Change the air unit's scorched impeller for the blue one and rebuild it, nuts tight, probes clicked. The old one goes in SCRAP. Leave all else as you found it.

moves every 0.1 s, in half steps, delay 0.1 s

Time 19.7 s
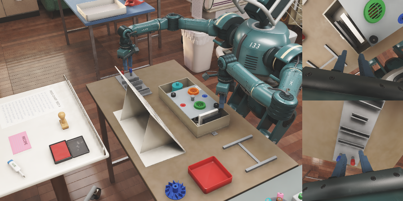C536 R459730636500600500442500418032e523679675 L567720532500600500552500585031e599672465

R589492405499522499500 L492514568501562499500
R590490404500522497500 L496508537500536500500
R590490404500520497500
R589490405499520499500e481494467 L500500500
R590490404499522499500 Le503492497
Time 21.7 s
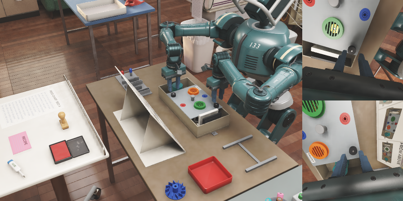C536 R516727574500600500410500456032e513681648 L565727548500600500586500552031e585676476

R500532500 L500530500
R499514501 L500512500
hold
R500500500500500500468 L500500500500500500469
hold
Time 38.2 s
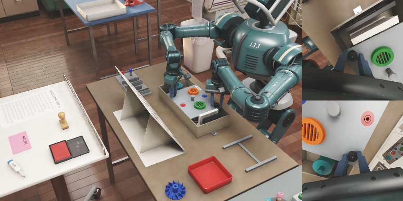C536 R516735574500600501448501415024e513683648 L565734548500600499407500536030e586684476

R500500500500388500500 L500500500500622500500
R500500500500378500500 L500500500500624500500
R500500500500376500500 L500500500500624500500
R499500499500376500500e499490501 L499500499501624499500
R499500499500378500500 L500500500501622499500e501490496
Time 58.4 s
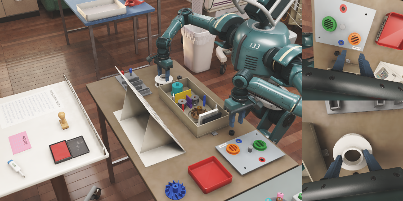C536 R506745631500600500443500582062e542680696 L574717493499600500410499456034e637678454

R500498500
R501484499
R503464494500504500500
R512450478500524500500
R521448459500550500469
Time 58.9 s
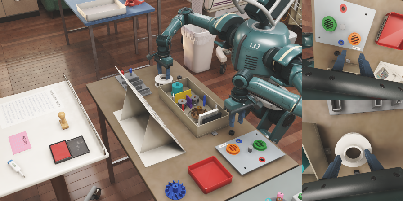C536 R507740630500600500445500584062e542679696 L574717493499600500410499456034e637678454

R528462442500576500500
R534478433500594500500
R535488429500604500500
R535492429500610500500e452502449
R536496430499610499500
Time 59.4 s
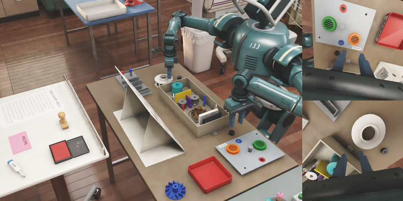C536 R515732614499600500519500598031e533680688 L574717493499600500410499456034e637678454

R536496430499612499500
R535496432500612500500
R535496432499610501500
R533496430499612501500
R535494429499614499500
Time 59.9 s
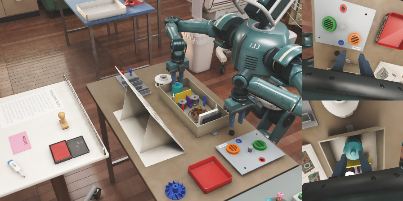C536 R524731595499600501593500536031e521682671 L574717493499600500410499456034e637678454

R536494427499616499500e471500419
R539496427500618500500
R538494429499618501500
R536494427499618501500
R536494425500620500500
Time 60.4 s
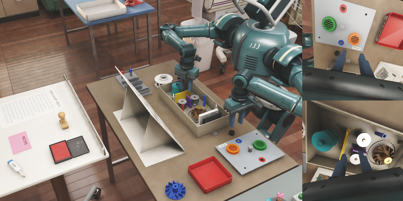C536 R533730576500600501577500436031e513683649 L574717493499600500410499456034e637678454

R539496424499622499500
R539494424497622500500
R536494430499622501500
R532496435500620500500
R526498451500604500500
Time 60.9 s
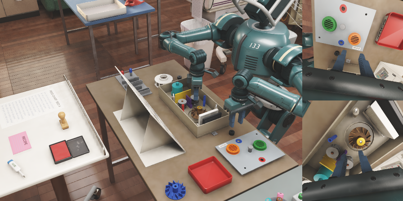C536 R543728557500600500478500402031e513684626 L574717493499600500410499456034e637678454

R517498467499580499500
R510498482497546500500
hold
R501500499500502500500
hold
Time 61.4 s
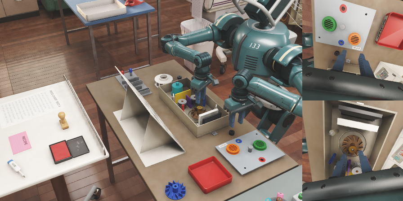C536 R546728550500600500435500424031e514685617 L574717493499600500410499456034e637678454

R499502501
R499520501
R500544500
R500554500
R500554500e503518503
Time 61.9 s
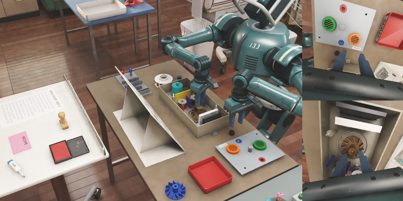C536 R546734550500600500435500424031e515687617 L574717493499600500410499456034e637678454

R500536500e501508501
Re501502499
hold
R500500500500500500469
hold
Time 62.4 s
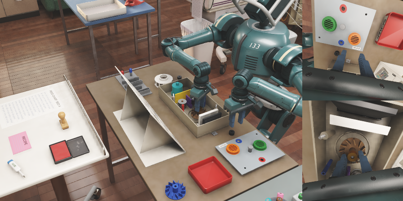C536 R546740550500600500435500424031e515690618 L574717493499600500410499456034e637677454

hold
R500500500
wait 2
R500500500500450500500
R500500500500400500500
R500500500500378500500
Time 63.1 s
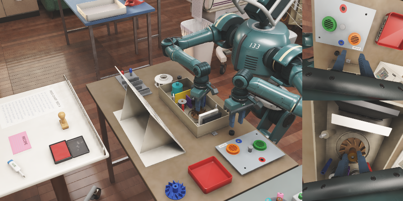C536 R546740550500600500445500417024e515689618 L574717493499600500410499456034e637677454

R500500500500378500500
R500500500500378500500
R499500499501376501500
R499500499501378501500
R499500499500376500500
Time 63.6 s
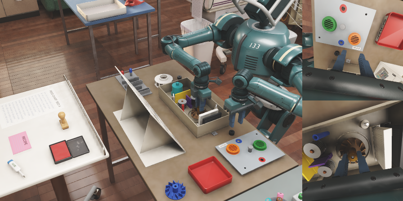C536 R546740550500600500550500414024e514686618 L574717493499600500410499456034e637677454

R499500499500376500500
R499500499500378500500
R499500499500376500500
R499500499500376500500
R499500499500378500500
